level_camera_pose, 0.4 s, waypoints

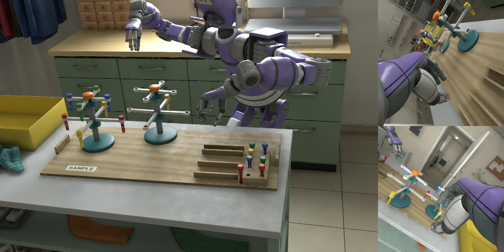R -296 629 1921, -6 93 -37, -16 -38 -91, 46, tips 15 16 124, 24 77 125, 6 77 125, -10 40 66. L 9 737 1375, -28 93 -24, 86 13 -49, 27, tips 15 -26 124, 24 -68 125, 6 -67 125, -10 -40 66. Base. Camera 934, -4 48 88, 100 9 0
R426657730494593463484462409046t500500500i500500500m500500500r500500500 L502684594472593476586513451027t500500500i500500500m500500500r500500500 B500500500

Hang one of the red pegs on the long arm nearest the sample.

L524703564470593478583514446027i500500499
